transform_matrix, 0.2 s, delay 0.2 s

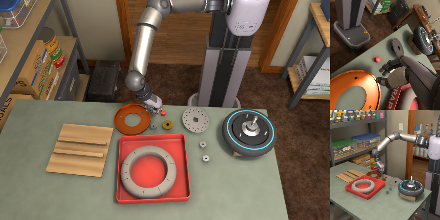R 479 -399 69, 1 -27 -96, -4 96 -27, 13, tips 13 27 105, 20 52 106, 5 52 105, -9 34 56. Base. Camera 1128 -301 984, -58 -3 -81, -5 100 0
matrix: -0.999 -0.039 0.011 0.479 -0.041 0.961 -0.274 -0.399 0.000 -0.274 -0.962 0.069; gripper: 0.013; thumb: 0.013 0.027 0.105; index: 0.020 0.052 0.106; middle: 0.005 0.052 0.105; ring: -0.009 0.034 0.056
base: 0.000 0.000 0.000

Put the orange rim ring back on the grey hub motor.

matrix: -0.999 -0.039 0.011 0.480 -0.041 0.961 -0.274 -0.398 0.000 -0.274 -0.962 0.061; thumb: 0.013 0.026 0.105; middle: 0.005 0.052 0.106; ring: -0.008 0.034 0.055
